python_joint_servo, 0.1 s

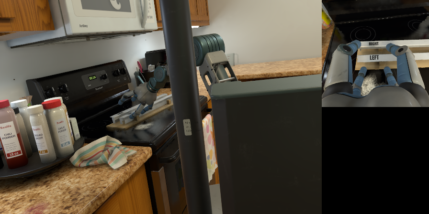R joints -19 -19 25 91 -23 12 123, 613 522 1013, 34 74 -57, 48 -66 -58, 99, tips 0 -65 164, 54 0 164, 0 53 164, -53 0 164. Torso joints 516. Base. Camera -545 89 1297, 94 24 -24, 21 -97 -14
arm.servo_j([-0.323, -0.337, 0.429, 1.583, -0.399, 0.211, 2.150])
arm.gripper.move(0.099)
arm.move_thumb(0.000, -0.065, 0.164)
arm.move_index(0.054, 0.000, 0.164)
arm.move_middle(0.000, 0.053, 0.164)
arm.move_ring(-0.053, 0.000, 0.164)
torso.move(0.516)
base.move(0.000, 0.000, 0.000)

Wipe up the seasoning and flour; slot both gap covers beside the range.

arm.servo_j([-0.317, -0.378, 0.280, 1.739, -0.366, 0.200, 2.163])
arm.gripper.move(0.140)
arm.move_thumb(0.000, -0.083, 0.157)
arm.move_index(0.081, 0.000, 0.158)
arm.move_middle(0.000, 0.082, 0.158)
arm.move_ring(-0.081, 0.000, 0.158)
base.move(0.000, 0.000, -0.001)
